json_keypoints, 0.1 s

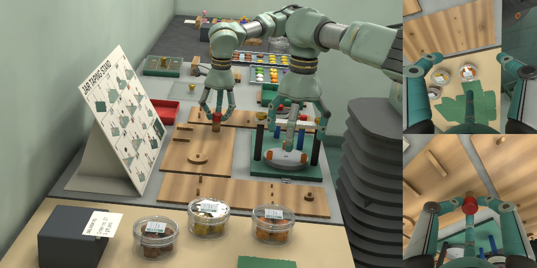R 573 -259 842, 0 0 -100, -93 -38 0, 31, tips 0 -23 147, 21 12 147, -20 12 147. L 421 219 979, 0 0 -100, -98 -22 0, 109, tips 0 63 147, 54 -31 147, -54 -31 147. Base. Camera 651 1430 1462, -2 -93 -38, -100 0 6
{"right": {"points": [572.8, -258.5, 962.1, 596.6, -248.9, 842.2, 549.8, -268.1, 842.1], "thumb": [0.0, -22.7, 147.0], "index": [20.5, 11.8, 146.7], "middle": [-20.4, 11.7, 147.0]}, "left": {"points": [421.4, 218.9, 1099.0, 358.3, 205.1, 979.0, 484.6, 232.9, 979.0], "thumb": [0.0, 62.7, 146.8], "index": [54.3, -31.5, 146.9], "middle": [-54.2, -31.4, 146.8]}, "base": [0.0, 0.0, 0.000]}

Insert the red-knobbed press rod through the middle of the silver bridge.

{"right": {"points": [573.0, -257.8, 963.8, 588.3, -251.6, 843.8, 557.8, -264.0, 843.8], "thumb": [0.0, -16.7, 147.0], "index": [16.5, 8.8, 146.7], "middle": [-15.4, 8.7, 147.0]}, "left": {"points": [421.4, 218.9, 1099.0, 357.9, 205.1, 979.0, 484.9, 233.0, 979.1], "thumb": [0.0, 62.9, 146.8], "index": [54.0, -31.0, 146.7], "middle": [-54.2, -31.1, 146.6]}}
